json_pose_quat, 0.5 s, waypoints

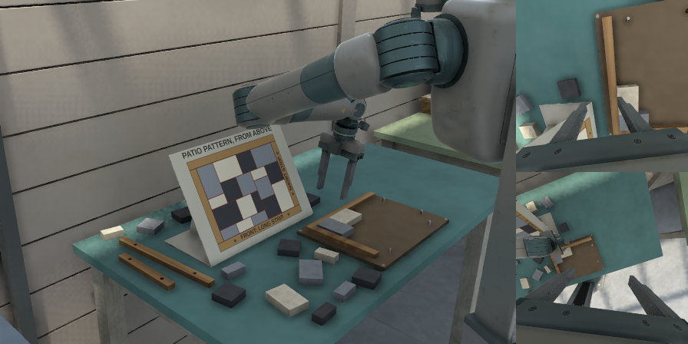R 499 -158 1358, 0 0 -100, 0 -100 0, 128. L 535 116 966, 3 14 -99, -87 -48 -10, 73. Base. Camera -787 847 1628, 87 -32 -38, -35 -94 1
{"right": {"position": [0.499, -0.158, 1.358], "rotation": [0.001, 1.000, 0.000, -0.001], "gripper": 0.128}, "left": {"position": [0.535, 0.116, 0.966], "rotation": [0.069, -0.860, 0.506, 0.022], "gripper": 0.073}, "base": [0.000, 0.000, 0.000]}

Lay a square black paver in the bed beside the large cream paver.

{"right": {"position": [0.498, -0.158, 1.358]}, "left": {"position": [0.644, 0.140, 0.944], "rotation": [0.052, -0.864, 0.492, 0.091]}}
